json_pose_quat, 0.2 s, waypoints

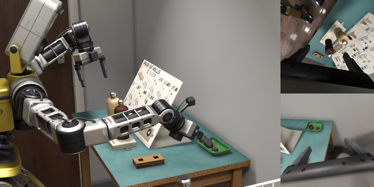R 557 -435 152, 69 29 -66, 39 -92 0, 110. L 325 3 271, 19 -16 -97, 89 45 10, 110. Base. Camera -79 -1690 773, 32 90 -31, 94 -34 -2
{"right": {"position": [0.557, -0.435, 0.152], "rotation": [0.082, -0.894, -0.181, -0.402], "gripper": 0.110}, "left": {"position": [0.325, 0.003, 0.271], "rotation": [0.124, 0.522, 0.844, -0.015], "gripper": 0.110}, "base": [0.000, 0.000, 0.000]}

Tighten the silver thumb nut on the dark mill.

{"right": {"position": [0.558, -0.434, 0.151], "rotation": [0.086, -0.895, -0.181, -0.400]}, "left": {"rotation": [0.123, 0.523, 0.844, -0.015]}}
